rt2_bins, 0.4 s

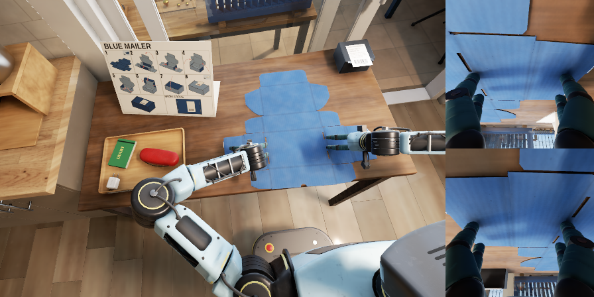R 471 -188 23, 46 -1 -89, 2 100 0, 112, tips 19 -67 130, 19 67 131, -19 66 131, -19 -66 131. L 482 181 23, 46 -2 -89, 3 100 0, 112, tips 18 67 131, 19 -66 131, -19 -66 131, -19 66 131. Base. Camera 137 236 859, 41 5 -91, -11 -99 -10

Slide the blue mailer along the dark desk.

0 126 128 128 128 129 129 20 127 129 129 128 127 128 128 128 128 128 128 128 123 128 128 128 128 129 22 128 128 128 128 128 128 128 128 128 128 128 128 128 128 128
